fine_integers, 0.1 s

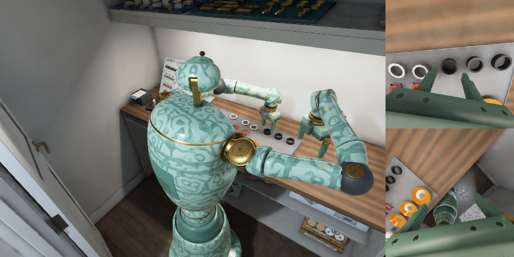R 370 -336 1087, -2 0 -100, -39 -92 1, 110. L 556 -16 898, 0 1 -100, -18 -98 -1, 58. Base. Camera -375 -602 1772, 44 64 -63, 77 -63 -10
37025,-33560,108712,30732,-6259,-287,11000,55571,-1595,89788,-31213,2894,45,5779,0,0,0

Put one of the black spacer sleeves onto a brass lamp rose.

37029,-33568,108709,30732,-6259,-286,11000,55703,-1557,89433,-31213,2895,46,5479,7,12,1
